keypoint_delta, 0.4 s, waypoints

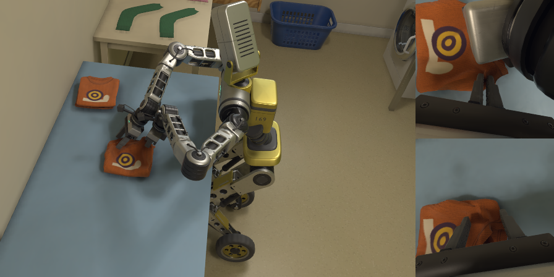R -235 1330 1310, -57 81 -15, -15 7 99, 58. L -111 1307 1284, -36 93 12, 31 0 95, 7. Base. Camera 1368, 7 70 71, 100 -10 0

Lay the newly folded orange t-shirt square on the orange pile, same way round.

R500510502500499496500501496 L500502500499500496501500504 B500500500
